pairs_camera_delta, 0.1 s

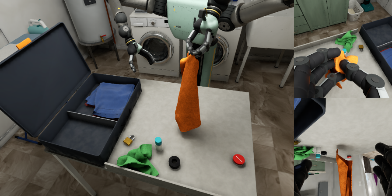R -24 -199 1126, 48 88 4, 82 -46 35, 110, tips 0 -65 145, 23 63 147, 0 63 147, -23 63 147. L 176 -175 710, -44 89 12, -72 -43 55, 2, tips 0 3 144, 23 -13 143, 0 -17 149, -23 1 145. Base. Camera 853, -10 -71 -70

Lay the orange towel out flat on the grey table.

R: position x=+0 y=+0 z=+0 grip=-1 thumb thumb_x=+0 thumb_y=+0 thumb_z=+0 index index_x=+0 index_y=+1 index_z=+1 middle middle_x=+0 middle_y=-1 middle_z=+1 ring ring_x=+0 ring_y=+0 ring_z=+0 | L: position x=+0 y=+0 z=+0 rotation rx=+0.0 ry=+0.0 rz=+0.0 grip=-2 thumb thumb_x=+0 thumb_y=-22 thumb_z=-15 index index_x=+0 index_y=+0 index_z=+0 middle middle_x=+0 middle_y=+24 middle_z=-9 ring ring_x=+0 ring_y=+9 ring_z=-5 | base forward=+0 left=+0 turn_left=+0.0
